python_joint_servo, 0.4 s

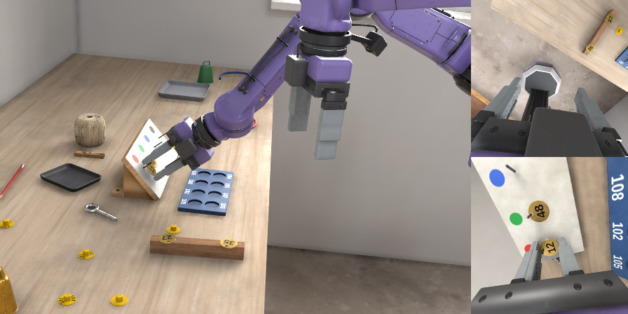R joints 123 26 3 86 26 22 -133, 684 -433 65, 72 -26 -64, -56 33 -76, 31. L joints 143 -9 37 66 13 -94 67, 525 -20 298, 0 0 -100, 0 -100 0, 94. Torso joints 734. Camera 861 707 603, -27 -87 -40, -96 26 8
right.servo_j([2.142, 0.455, 0.060, 1.494, 0.462, 0.385, -2.320])
right.gripper.move(0.031)
left.servo_j([2.500, -0.166, 0.645, 1.156, 0.234, -1.649, 1.165])
left.gripper.move(0.094)
torso.move(0.734)

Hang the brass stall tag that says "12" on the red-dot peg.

right.servo_j([2.111, 0.449, 0.066, 1.455, 0.468, 0.371, -2.314])
right.gripper.move(0.021)
